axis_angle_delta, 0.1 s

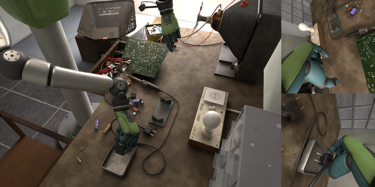R 683 -235 803, -3 -67 -74, 100 -2 -2, 19, tips 15 23 124, 16 68 125, 6 45 64, -10 43 56, -22 42 51. L 587 261 938, 18 28 -94, -54 83 14, 43, tips 15 -7 124, 15 -87 126, 6 -44 74, -10 -40 66, -21 -39 60. Camera 957 -447 1451, -43 53 -73, 81 59 -4

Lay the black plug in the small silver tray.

right position: -0.1 0.0 -1.0; rotation: -0.26 0.11 -0.96 1.7; gripper: 0.4; thumb: 0.3 3.5 -1.3; index: 0.5 -3.3 -1.4; middle: 0.0 0.0 0.0; ring: 0.0 0.0 0.0; little: 0.0 0.0 0.0
left position: 0.0 0.0 0.0; gripper: 4.3; thumb: 0.0 0.0 0.0; index: 0.0 0.0 0.0; middle: 0.0 0.0 -0.1; ring: 0.0 0.0 0.0; little: 0.0 0.0 0.0
